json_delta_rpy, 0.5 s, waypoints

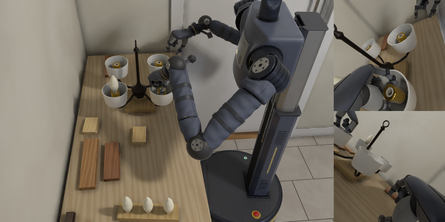R 393 -324 962, 47 24 -85, 76 38 53, 32, tips 15 14 124, 15 79 126, 6 44 74, -10 40 66, -21 39 60. L 435 28 996, 0 0 -100, -67 75 0, 9, tips -5 -30 124, 34 -63 125, 7 -45 70, -10 -42 61, -21 -41 56. Base. Camera 390 1093 1894, 2 -72 -69, -100 -2 0

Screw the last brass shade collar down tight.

{"right": {"position": {"x": -0.1, "y": -0.1, "z": 0.0}, "thumb": {"thumb_x": 0.2, "thumb_y": -0.1, "thumb_z": 0.0}, "index": {"index_x": 0.0, "index_y": 0.1, "index_z": 0.0}, "middle": {"middle_x": -0.2, "middle_y": -0.1, "middle_z": 0.2}, "ring": {"ring_x": -0.1, "ring_y": -0.1, "ring_z": -0.4}, "little": {"little_x": 0.4, "little_y": 0.3, "little_z": -0.1}}, "left": {"position": {"x": -0.4, "y": -0.1, "z": -0.7}, "grip": 0.19, "thumb": {"thumb_x": 19.7, "thumb_y": 3.3, "thumb_z": -0.7}, "index": {"index_x": -18.9, "index_y": -3.5, "index_z": -0.9}, "middle": {"middle_x": 0.0, "middle_y": 0.0, "middle_z": 0.1}, "ring": {"ring_x": 0.0, "ring_y": 0.0, "ring_z": -0.4}, "little": {"little_x": -0.3, "little_y": 0.0, "little_z": -0.3}}, "base": {"forward": -0.1, "left": 0.0, "turn_left": 0.0}}
